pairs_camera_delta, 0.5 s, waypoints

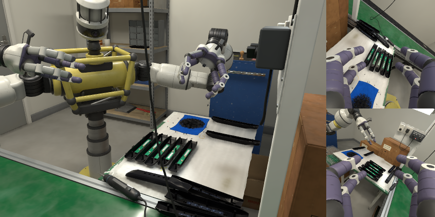R -340 -146 917, 98 20 5, 6 -2 -100, 113, tips 29 -75 234, 29 63 234, -29 63 234, -29 -63 234. L 153 -106 1041, -37 75 -54, -88 -48 -7, 117, tips 29 77 235, 29 -66 235, -29 -66 235, -29 65 235. Camera 533, 1 -94 -35

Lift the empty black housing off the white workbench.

R: position x=+24 y=-24 z=+8 rotation rx=+0.9 ry=+4.1 rz=+4.9 grip=-41 thumb thumb_x=+0 thumb_y=+22 thumb_z=+0 index index_x=+0 index_y=-21 index_z=+0 middle middle_x=+0 middle_y=-21 middle_z=+0 ring ring_x=+0 ring_y=+21 ring_z=+0 | L: position x=-79 y=+58 z=-88 rotation rx=+13.2 ry=-10.1 rz=-4.6 grip=-41 thumb thumb_x=+0 thumb_y=-22 thumb_z=+0 index index_x=+0 index_y=+23 index_z=+0 middle middle_x=+0 middle_y=+23 middle_z=+0 ring ring_x=+0 ring_y=-23 ring_z=+0
